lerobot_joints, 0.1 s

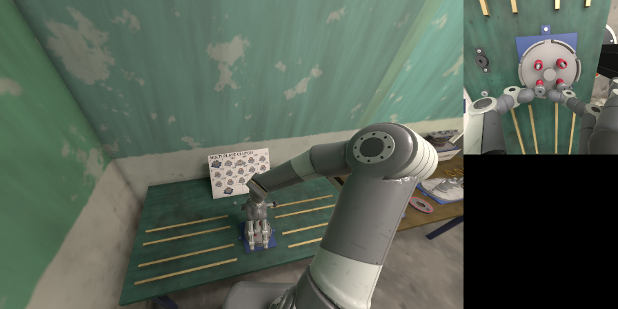R joints 39 34 54 133 -60 42 -144, 439 62 99, 0 0 -100, -99 -11 0, 22, tips 0 -24 157, 30 124 157, 0 21 160, -30 125 157. Torso joints 803. Base. Camera 26 158 864, 78 2 -63, 3 -100 0
{"j1.pos": 38.9, "j2.pos": 33.9, "j3.pos": 54.0, "j4.pos": 132.8, "j5.pos": -60.1, "j6.pos": 42.4, "j7.pos": -144.5, "grip.pos": 14, "thumb_x.pos": 0.0, "thumb_y.pos": -23.6, "thumb_z.pos": 157.5, "index_x.pos": 30.3, "index_y.pos": 124.1, "index_z.pos": 157.1, "middle_x.pos": 0.0, "middle_y.pos": 21.4, "middle_z.pos": 160.2, "ring_x.pos": -30.3, "ring_y.pos": 124.6, "ring_z.pos": 157.1, "t1.pos": 802.7, "forward.pos": 0.0, "left.pos": 0.0, "turn_left.pos": 0.0}

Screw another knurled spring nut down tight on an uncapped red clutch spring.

{"j1.pos": 39.1, "j2.pos": 34.0, "j3.pos": 54.0, "j4.pos": 132.8, "j5.pos": -60.1, "j6.pos": 42.4, "j7.pos": -145.0, "grip.pos": 14, "thumb_x.pos": 0.0, "thumb_y.pos": -23.5, "thumb_z.pos": 157.5, "index_x.pos": 30.3, "index_y.pos": 123.5, "index_z.pos": 157.7, "middle_x.pos": 0.0, "middle_y.pos": 21.5, "middle_z.pos": 160.2, "ring_x.pos": -30.3, "ring_y.pos": 123.7, "ring_z.pos": 157.5, "t1.pos": 802.8, "forward.pos": 0.0, "left.pos": 0.0, "turn_left.pos": 0.0}
